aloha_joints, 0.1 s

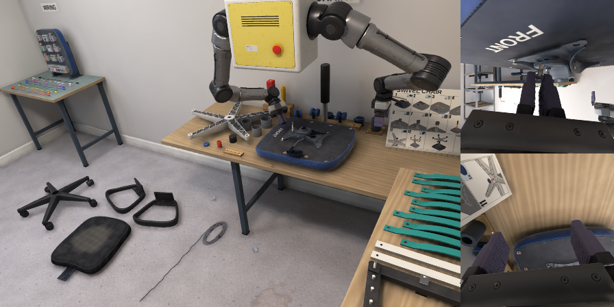R joints 16 60 -57 107 48 -67 -46, 337 -357 828, -1 0 -100, -100 -2 1, 90. L joints 5 24 -35 82 73 -85 59, 289 133 761, -45 -61 -65, 70 -70 17, 10. Torso joints 485. Base. Camera -1225 -672 1640, 67 53 -52, 55 -82 -14
[0.083, 0.422, -0.607, 1.423, 1.270, -1.479, 1.025, 0.10, 0.285, 1.051, -0.999, 1.863, 0.845, -1.178, -0.806, 0.96, 0.485, 0.000, 0.000, 0.000]

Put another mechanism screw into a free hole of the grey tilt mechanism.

[0.130, 0.354, -0.558, 1.232, 1.419, -1.554, 1.030, 0.07, 0.284, 1.051, -0.999, 1.863, 0.846, -1.177, -0.807, 0.96, 0.485, 0.000, 0.000, 0.000]
